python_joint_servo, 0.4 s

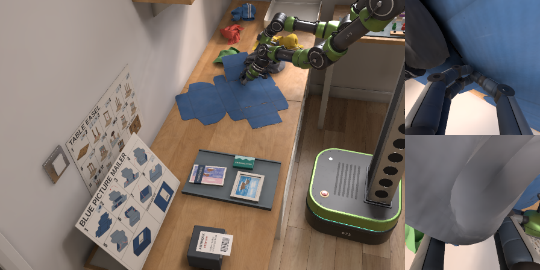R joints 5 10 83 -7 -58 -114, 624 -210 58, 27 47 -84, -56 79 26, 2, tips 0 -13 145, 12 7 147, -12 4 146. L joints -32 29 45 -34 -63 -27, 667 -81 19, 59 -37 -72, 3 90 -44, 0, tips 0 4 144, 12 -7 143, -12 -4 146. Torso joints 683. Base. Camera 185 1494 1221, 31 -65 -70, -93 -35 -10
right.servo_j([0.085, 0.175, 1.447, -0.117, -1.004, -1.994])
right.gripper.move(0.002)
right.move_thumb(0.000, -0.013, 0.145)
right.move_index(0.012, 0.007, 0.147)
right.move_middle(-0.012, 0.004, 0.146)
left.servo_j([-0.555, 0.511, 0.789, -0.594, -1.094, -0.464])
left.gripper.move(0.000)
left.move_thumb(0.000, 0.004, 0.144)
left.move_index(0.012, -0.007, 0.143)
left.move_middle(-0.012, -0.004, 0.146)
torso.move(0.683)
base.move(0.000, 0.000, 0.000)

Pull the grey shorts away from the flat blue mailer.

right.servo_j([0.105, 0.153, 1.485, -0.101, -1.020, -2.021])
right.gripper.move(0.000)
right.move_thumb(0.000, 0.009, 0.133)
right.move_index(0.012, -0.012, 0.138)
right.move_middle(-0.012, -0.013, 0.138)
left.servo_j([-0.561, 0.541, 0.683, -0.626, -1.061, -0.423])
left.move_thumb(0.000, 0.005, 0.143)
left.move_index(0.012, -0.004, 0.146)
left.move_middle(-0.012, -0.003, 0.146)
torso.move(0.681)
